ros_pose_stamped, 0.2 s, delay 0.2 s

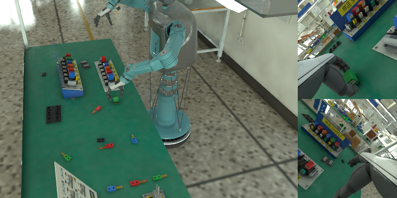R 441 -320 1076, 0 0 -100, 100 0 0, 96, tips 15 -11 123, 21 104 124, 4 105 125. L 496 307 835, 0 0 -100, -100 5 0, 53, tips 15 -14 124, 21 -82 125, 4 -82 125. Base. Camera 805 1888 1993, -26 -76 -59, -95 30 3
right_pose: {position: {x: 0.4415, y: -0.3202, z: 1.0760}, orientation: {x: 0.707, y: 0.707, z: -0.001, w: 0.000}}
right_gripper: {position: 0.0960}
right_thumb: {thumb_x: 0.0153, thumb_y: -0.0109, thumb_z: 0.1234}
right_index: {index_x: 0.0213, index_y: 0.1042, index_z: 0.1243}
right_middle: {middle_x: 0.0040, middle_y: 0.1052, middle_z: 0.1252}
left_pose: {position: {x: 0.4963, y: 0.3066, z: 0.8354}, orientation: {x: -0.688, y: 0.726, z: -0.001, w: 0.000}}
left_gripper: {position: 0.0532}
left_thumb: {thumb_x: 0.0153, thumb_y: -0.0137, thumb_z: 0.1244}
left_index: {index_x: 0.0213, index_y: -0.0818, index_z: 0.1253}
left_middle: {middle_x: 0.0037, middle_y: -0.0820, middle_z: 0.1252}
base: {forward: 0.0000, left: 0.0000, turn_left: 0.000}

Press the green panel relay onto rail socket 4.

right_thumb: {thumb_x: 0.0147, thumb_y: -0.0116, thumb_z: 0.1232}
right_middle: {middle_x: 0.0041, middle_y: 0.1058, middle_z: 0.1251}
left_pose: {position: {x: 0.4962, y: 0.3066, z: 0.8343}, orientation: {x: -0.688, y: 0.726, z: -0.001, w: 0.000}}
left_gripper: {position: 0.0249}
left_thumb: {thumb_x: 0.0152, thumb_y: -0.0256, thumb_z: 0.1243}
left_index: {index_x: 0.0213, index_y: -0.0681, index_z: 0.1253}
left_middle: {middle_x: 0.0042, middle_y: -0.0698, middle_z: 0.1251}
base: {forward: 0.0001, left: -0.0001, turn_left: 0.000}
